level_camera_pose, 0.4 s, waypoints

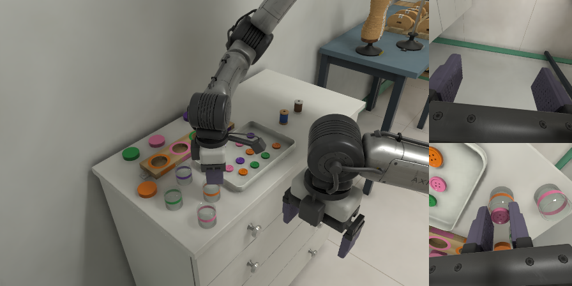R -26 542 590, 0 100 1, -1 1 -100, 24. L 152 476 375, 0 100 0, 72 0 -69, 94. Base. Camera 618, -3 61 79, 100 5 0
R494635398500600501499501400024 L538619344500600500572500431094 B500500500

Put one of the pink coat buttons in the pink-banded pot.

R489637380500600500478500402022
